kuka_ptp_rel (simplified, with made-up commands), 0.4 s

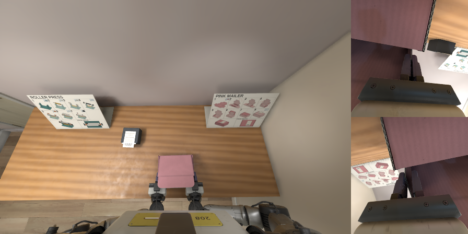R joints -7 32 -88 105 -71 -82 107, 146 -105 108, 89 1 -46, 0 100 3, 14. L joints -20 29 -72 104 -79 -72 104, 143 101 107, 89 2 -45, -3 100 -3, 2. Torso joints 684. Base. Head 0 69. Camera 216 0 907, 36 0 -93, 0 -100 0

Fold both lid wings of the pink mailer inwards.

R: PTP_REL {A1 -1.94, A2 0.35, A3 -0.79, A4 1.44, A5 -2.21, A6 -1.62, A7 -0.50}
R: GRIP(72.3)
L: GRIP(0.0)
